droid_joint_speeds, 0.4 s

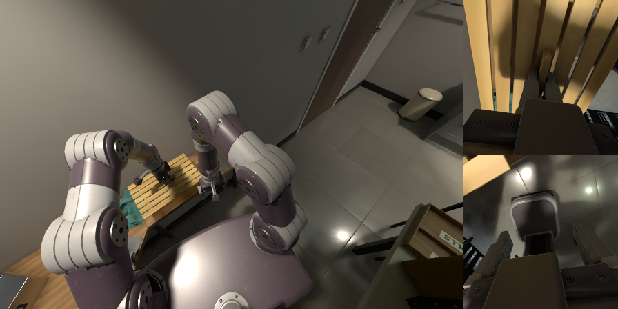R joints -18 28 33 114 0 5 18, 336 -99 926, 0 0 -100, 0 -100 0, 94. L joints -14 43 24 85 0 28 -62, 480 86 934, 1 -1 -100, -97 -24 -1, 12. Torso joints 806. Base. Head -26 54. Camera 9 -32 1672, 52 -25 -81, -44 -90 0

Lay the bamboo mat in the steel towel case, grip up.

[0.00, 0.00, 0.00, 0.00, 0.00, 0.00, 0.00, 0.00, 0.05, -0.14, 0.02, 0.13, 0.00, -0.01, -0.05, 1.00, 0.000, 0.000, 0.000, 0.000, 0.00, 0.00]
